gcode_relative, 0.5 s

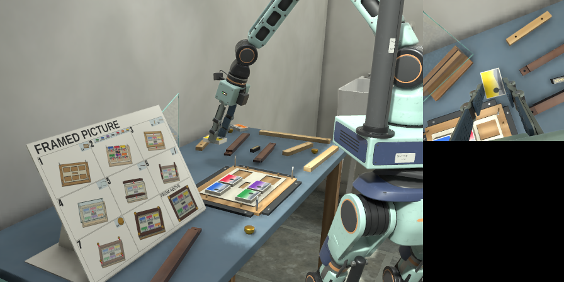R 325 455 102, 19 24 -95, 75 -67 -2, 45. Base. Camera -1103 680 516, 95 -13 -29, -13 -99 2

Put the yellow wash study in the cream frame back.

G91 G1 X-79.8 Y-34.1 Z-2.8 A-0.7 B-0.3 C-49.4 S34.5
M100 (base) 0.2 -0.2 0.0
